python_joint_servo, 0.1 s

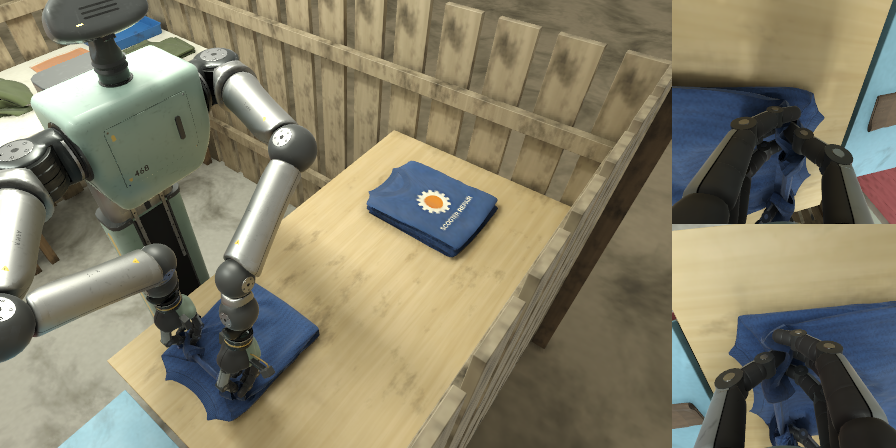R joints 92 38 -123 137 -66 -21 93, 304 -179 53, -1 0 -100, 0 100 0, 3, tips 0 -7 142, 23 -3 143, 0 14 147, -23 1 146. L joints 91 -11 -118 73 -48 9 -92, 492 -181 54, 1 -25 -97, -1 -97 25, 4, tips 0 7 143, 23 8 141, 0 -14 147, -23 -4 146. Torso joints 769. Base. Camera 975 -385 1056, -45 52 -72, 77 64 -2
right.servo_j([1.604, 0.671, -2.146, 2.386, -1.153, -0.369, 1.626])
right.gripper.move(0.003)
right.move_thumb(0.000, -0.007, 0.142)
right.move_index(0.023, -0.003, 0.143)
right.move_middle(0.000, 0.014, 0.147)
right.move_ring(-0.023, 0.001, 0.146)
left.servo_j([1.587, -0.190, -2.062, 1.273, -0.840, 0.160, -1.611])
left.gripper.move(0.004)
left.move_thumb(0.000, 0.007, 0.143)
left.move_index(0.023, 0.008, 0.141)
left.move_middle(0.000, -0.014, 0.147)
left.move_ring(-0.023, -0.004, 0.146)
torso.move(0.769)
base.move(0.000, 0.000, 0.000)

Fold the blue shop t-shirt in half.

right.servo_j([1.604, 0.670, -2.147, 2.387, -1.154, -0.370, 1.628])
right.gripper.move(0.042)
right.move_thumb(0.000, -0.033, 0.145)
right.move_index(0.023, 0.028, 0.146)
right.move_middle(0.000, 0.031, 0.147)
right.move_ring(-0.023, 0.025, 0.147)
left.servo_j([1.586, -0.189, -2.062, 1.273, -0.840, 0.160, -1.610])
left.gripper.move(0.042)
left.move_thumb(0.000, 0.033, 0.145)
left.move_index(0.023, -0.031, 0.147)
left.move_middle(0.000, -0.031, 0.147)
left.move_ring(-0.023, -0.028, 0.147)
